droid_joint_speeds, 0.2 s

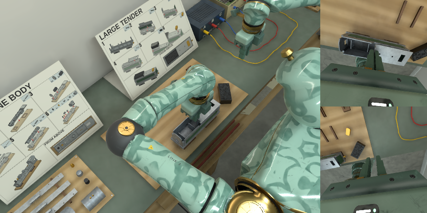R joints 131 61 -113 120 -108 105 -158, 415 -279 178, 0 1 -100, 2 -100 -1, 16. L joints 108 16 -100 111 125 -96 124, 392 13 102, 0 0 -100, 1 -100 0, 2. Torso joints 294. Base. Camera 88 438 948, 42 -36 -83, -70 -71 -4

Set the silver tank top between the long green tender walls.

[0.00, 0.01, 0.00, 0.00, 0.00, 0.00, 0.00, 0.85, -0.04, -0.01, -0.02, -0.01, -0.06, 0.02, 0.00, 1.00, 0.000, 0.000, 0.000, 0.00]
